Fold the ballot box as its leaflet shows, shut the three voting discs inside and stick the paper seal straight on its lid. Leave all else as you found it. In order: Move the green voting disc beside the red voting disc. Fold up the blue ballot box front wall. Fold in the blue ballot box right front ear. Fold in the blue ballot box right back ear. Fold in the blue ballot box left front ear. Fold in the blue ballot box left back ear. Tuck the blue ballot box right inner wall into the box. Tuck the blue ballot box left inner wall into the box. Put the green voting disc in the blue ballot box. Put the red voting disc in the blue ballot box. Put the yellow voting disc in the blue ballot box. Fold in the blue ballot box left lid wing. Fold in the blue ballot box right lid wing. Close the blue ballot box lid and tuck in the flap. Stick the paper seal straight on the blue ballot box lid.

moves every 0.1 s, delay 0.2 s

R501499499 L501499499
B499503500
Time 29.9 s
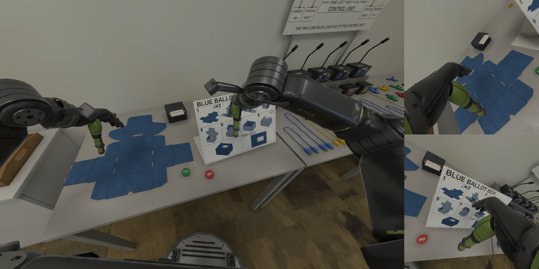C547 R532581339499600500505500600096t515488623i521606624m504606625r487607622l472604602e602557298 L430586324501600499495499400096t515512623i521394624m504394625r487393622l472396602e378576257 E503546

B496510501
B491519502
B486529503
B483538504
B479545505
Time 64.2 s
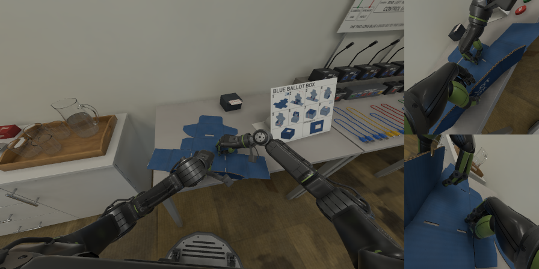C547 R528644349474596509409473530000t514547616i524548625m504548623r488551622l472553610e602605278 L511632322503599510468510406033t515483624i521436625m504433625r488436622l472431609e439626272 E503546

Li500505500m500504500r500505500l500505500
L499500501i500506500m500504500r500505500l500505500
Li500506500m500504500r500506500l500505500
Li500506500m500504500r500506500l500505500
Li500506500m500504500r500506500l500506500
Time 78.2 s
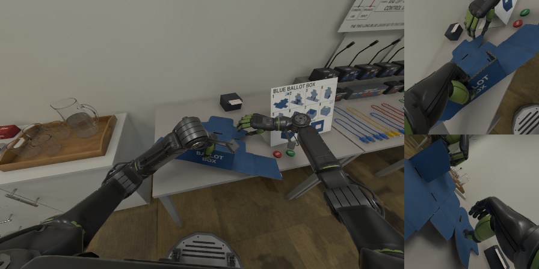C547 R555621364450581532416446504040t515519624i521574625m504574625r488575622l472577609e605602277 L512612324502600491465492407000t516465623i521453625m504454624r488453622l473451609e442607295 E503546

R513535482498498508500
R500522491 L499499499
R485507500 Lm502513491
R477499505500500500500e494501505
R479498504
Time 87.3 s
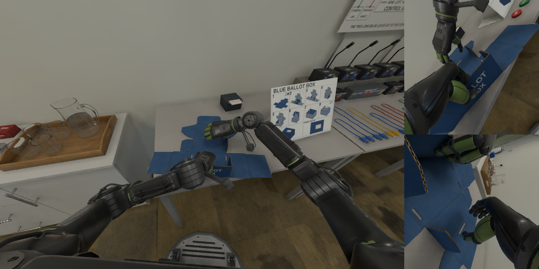C547 R521629363486585550402497479050t516514624i521579625m504579625r488580622l473582609e593600288 L513632320505599511465512407000t518464623i521451625m505456624r488453622l473451609e432618282 E503546

R521490494496500505500t499491500i500510500m500510500r500509500l500509499
R542481489492500511500t499483500i500517500m500518500r500517500l500515497
R551477486490500514500
R551477486490500514500t500491500l500506498
R551477486490501514500l500502499
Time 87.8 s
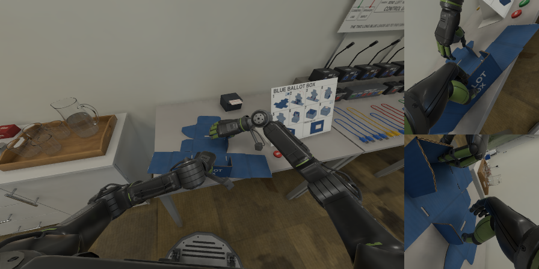C547 R529625361480587545403488480067t515506625i521589625m504588626r487589622l472591608e599600285 L513632320505599511465512407000t518464623i521451625m505456624r488453622l473451609e432618282 E503546

R550477487490501514500
R550478486489500513500e520490487
R549480485490499513500e519489487
R548487480493498515500
R547497474497497517500 L499507499
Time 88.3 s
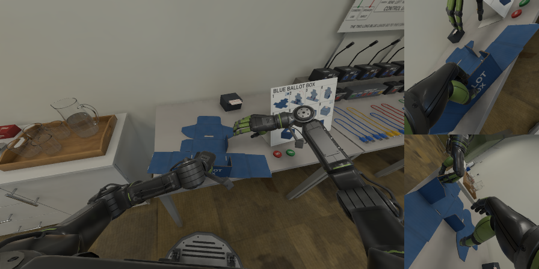C547 R555614353458586529409461486084t515497625i521596625m504597625r488597622l473596606e611597276 L513632320505599511465512407000t518464623i521451625m505456624r488453622l473451609e432618282 E503546

R545504469499496517500 L499498500497500501500
R544507468500495517500 L499487502495500501500
R537511470500495515500 L500476504494500500500
R528516475500496512500 L500471504494500500500
R512526485500498507500 L499471505494500500500
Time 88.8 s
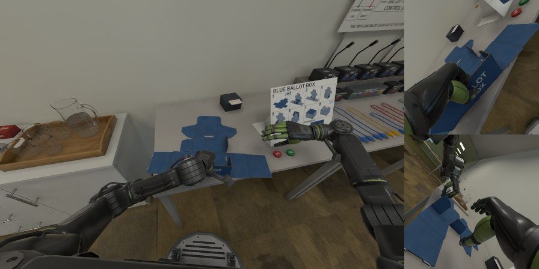C547 R581612338430569521428432483084t515497625i521596625m504597625r488597622l473596606e619598263 L512629321503600506465507406000t518464623i521451625m505456625r488453622l473451609e434616285 E503546

R497535495 L499472506493500500500m501509493
R491539499e489509507 L499473508493500500500e512484519
R490536499e490507507 L500475508494500500500e508480520
R487523499e492507503 L500483504496500500500e504486514
R482509500e495507499
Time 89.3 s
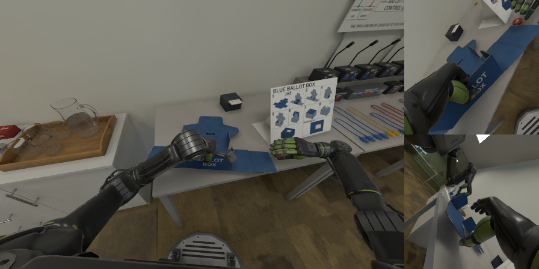C547 R584628333424562519436426482084t515497625i521596625m504597625r488597622l473596606e614603264 L512615324503600494465495406000t518464623i522451625m504456624r488453622l473451609e440608294 E503546

R480501500
R480500499
R480501499
R482501500 L499501499
R488500500 L499509496503500500500e491501498
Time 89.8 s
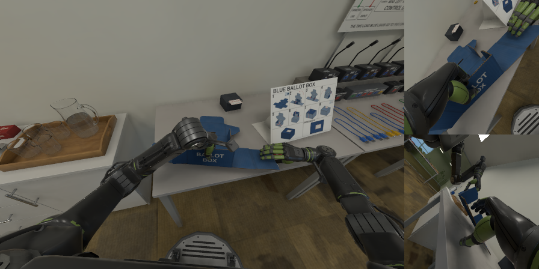C547 R575633333424562518435426482084t515497625i521596625m504597625r488597622l473596606e612607262 L512612324503600491465493406000t518464623i522451625m503455624r488453622l473451609e441607296 E503546

L498518493505500500500e486505493
L498522492506500499500
L499522492507500499500
L499523492507501500500
L499523492506501500500
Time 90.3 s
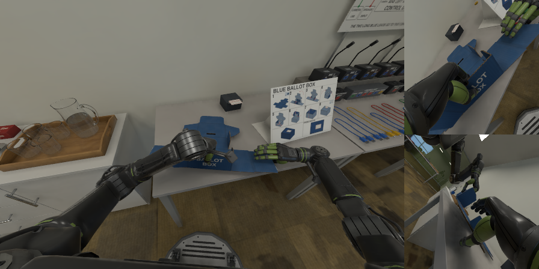C547 R571633333424562518435426482085t515497625i521596625m504597625r488597622l473596606e612608261 L512620322504600499465500406000t518464623i522451625m503455624r488453622l473451609e435610291 E503546

L498523493506500500500
L498521494506500500500
L498514496504500500500
hold
hold
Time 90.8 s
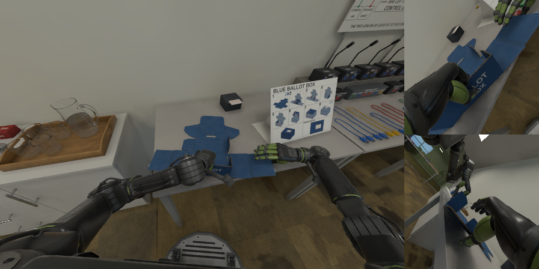C547 R571633333424562519435426482085t515497625i521596625m504597625r488597622l473596606e611608261 L512632319504599510465511407000t518464623i522451625m503455624r488453622l473451609e430615284 E503546

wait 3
R498498499
hold
Rt501500499
hold
hold
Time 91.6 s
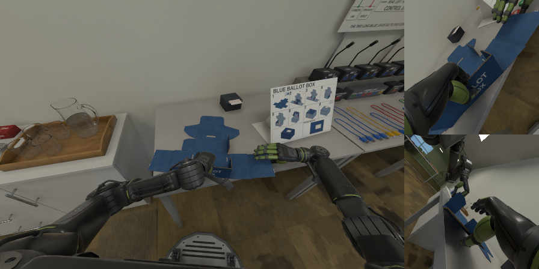C547 R571633333424562519435426482085t515497624i521596625m504597625r488597622l473596606e611608261 L512632319504599511465512407000t518464623i522451625m503455624r488453622l473451609e430615284 E503546

L499502499
Rt499500501 L499504499
L499505499
L499506499
hold
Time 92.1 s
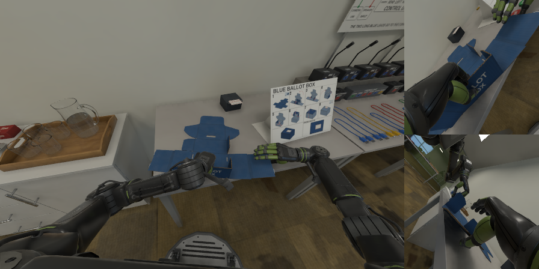C547 R571633333424562519435426482086t515496624i521596625m504597625r488597622l473596606e612608262 L512632320505599511465512407000t518464623i521451625m503455624r488453622l473451609e430616284 E503546

Rt500502500
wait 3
R495484499500500498500 L499506499
R490468500500500497500 L499507499
R487462500500501497500
R485464500500501497500e511491495
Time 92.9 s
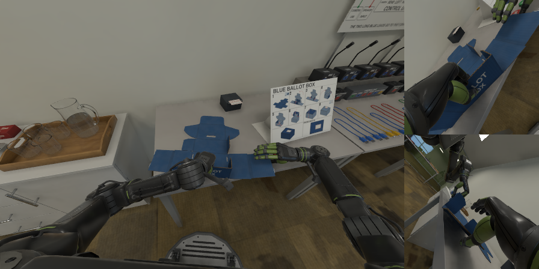C547 R571631333424563518435427482085t515497624i521596625m504597625r488597622l473596606e612608261 L512632320505599511465512407000t518464623i521451625m503456624r488453622l473451609e430616284 E503546

R482465500500501497500 Lt502466482i496525486
R478467500500501498500t501501501
R474470500500501498500
R472472501
R469475501500500498500
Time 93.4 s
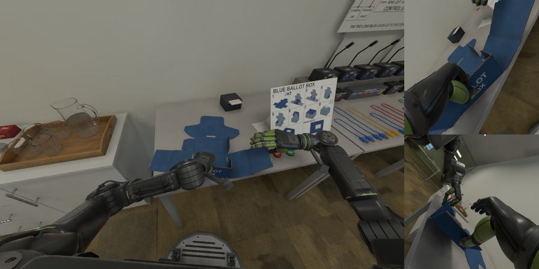C547 R561611333429568520429431483085t515496624i521596625m504597625r488597622l473596606e617604259 L512632320505599511465512407000t517464622i521451625m503456624r488453622l473451609e430616284 E503546

R468478501499500498500
R466480501500501498500
R465483501500501498500t500502500e495497512
R463487501500501498500e494498513
R467490501500501498500t500499500i500493500m500494500r500494500l500494502
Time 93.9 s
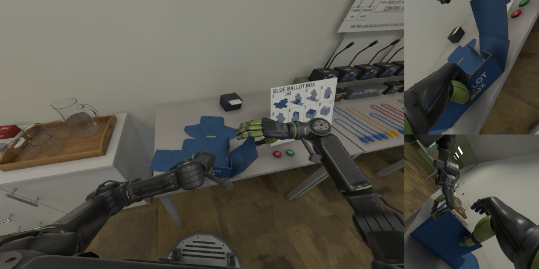C547 R544599334433571520426435484085t515496625i521596625m504597625r488597622l473596606e615602265 L512632320505599511465512407000t517464622i521451625m503455624r488453622l473451609e430616284 E503546

R487491500t500498500i500487500m500488500r500488500l500488503
R511490500500500499500i500487500m500488500r500488500l500488502
R528490500i500494500m500488500r500489500l499498500
R535490499i500495500m500495500r500495500
R536490499500500499500i500499500m500501500r500494500l499497499
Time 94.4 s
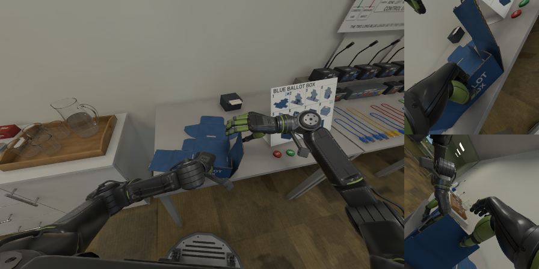C547 R537595334435573521424437485076t515494625i521585625m504586625r488587622l473584611e614601268 L513632320505599511465512407000t517464622i521451625m503455624r488453622l473451609e430616284 E503546

R533490500t500513502i500493500m500499500r500498500l500497500
R521494500t500517502i500493500m500497500
R507498500t500515501i500493499m500496499
Rt500495498i500502500m500499500
Rt500499498
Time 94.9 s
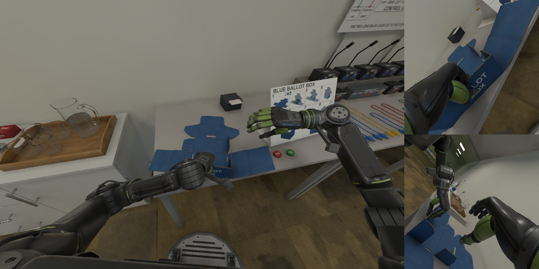C547 R554590334436574521424437485056t515507626i521576625m504580625r488579622l472582610e620596265 L512632320505599511465512407000t517464622i521451625m503455624r488453622l473451609e430616284 E503546

Rt500502499
Rt500509499 Lt502466481i496526485
Rt500511499i500494499m500496499
R499500501t501526496i499486498m500492498
Rt500501500i500502500m500501500
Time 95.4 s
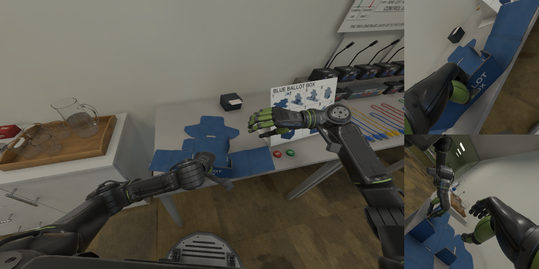C547 R554590334436574521423438485052t515512625i521579625m504580625r488579622l472582610e620596265 L512632320505599511465512407000t517464622i521451625m503455624r488453622l473451609e430616284 E503546

Ri500507501
Rm500505501
hold
L499499499500500500500t501481493i498514494m501505498
L499499499499500501500t501500500i500501500m500501500
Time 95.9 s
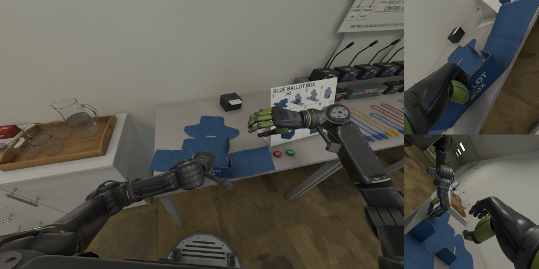C547 R554590335436574521423438485049t515515624i521579625m504579625r488579622l472582610e619596266 L512632320505599511465512407000t517464622i521451625m503455623r488453622l473451609e430616284 E503546

L499500499t500502500i500498500m500498500r500498500l500498500
Lt500503499i500493501m500495500r500495500l499496500
Lt499508500i500484500m499484500r499483500l500487500
Lt498523501i501471499m498470503r499475501l500475500
Lt498524501i500474498m500476501r500474500l500476501
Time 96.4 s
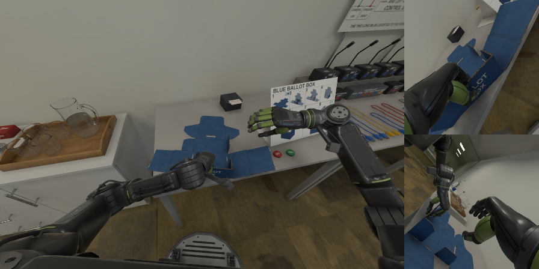C547 R554590335436574521423438485050t515515624i521579625m504579625r488579622l472582610e619596265 L512632319504599510465511407001t518468623i521451625m503453624r488451622l473450609e430616284 E503546

Lt498514501m502484500r501484500
Lt499501500i499494500m502492499r501491499l500490499
Lt499495500
Rt500502500i500499500m500499500r500499500 Lt500496500
R497500498498504498500t500504500r500498500l500497500 L499492494t500510500i500488500m500487500r500488500l500488499
